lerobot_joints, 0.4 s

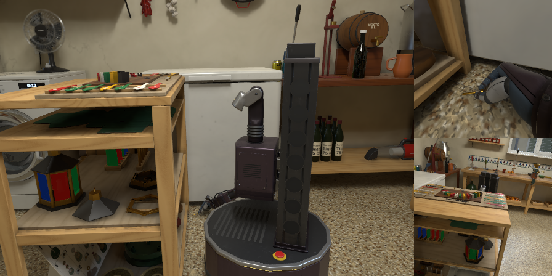R joints -3 43 -25 69 -31 -22 149, 447 -407 19, 61 28 -74, 42 -91 0, 1, tips 13 30 105, 13 49 106, 5 37 57, -8 35 51, -18 34 45. Torso joints 32. Base. Camera -140 1135 944, 31 -91 -27, -95 -32 -2
{"j1.pos": -2.6, "j2.pos": 42.9, "j3.pos": -24.7, "j4.pos": 69.2, "j5.pos": -30.8, "j6.pos": -21.8, "j7.pos": 148.9, "grip.pos": 1, "thumb_x.pos": 13.2, "thumb_y.pos": 29.6, "thumb_z.pos": 104.8, "index_x.pos": 13.2, "index_y.pos": 48.8, "index_z.pos": 105.5, "middle_x.pos": 5.2, "middle_y.pos": 37.0, "middle_z.pos": 57.0, "ring_x.pos": -8.5, "ring_y.pos": 34.6, "ring_z.pos": 50.5, "little_x.pos": -18.3, "little_y.pos": 34.2, "little_z.pos": 45.5, "t1.pos": 31.5, "forward.pos": 0.0, "left.pos": 0.0, "turn_left.pos": 0.0}

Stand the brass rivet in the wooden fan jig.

{"j1.pos": -3.7, "j2.pos": 42.9, "j3.pos": -23.8, "j4.pos": 69.8, "j5.pos": -31.4, "j6.pos": -21.6, "j7.pos": 149.3, "grip.pos": 0, "thumb_x.pos": 15.2, "thumb_y.pos": 34.6, "thumb_z.pos": 102.8, "index_x.pos": 13.9, "index_y.pos": 44.0, "index_z.pos": 104.1, "middle_x.pos": 5.1, "middle_y.pos": 36.8, "middle_z.pos": 57.3, "ring_x.pos": -8.6, "ring_y.pos": 34.7, "ring_z.pos": 50.4, "little_x.pos": -17.3, "little_y.pos": 34.2, "little_z.pos": 46.4, "t1.pos": 31.5, "forward.pos": -0.2, "left.pos": -0.1, "turn_left.pos": 0.0}
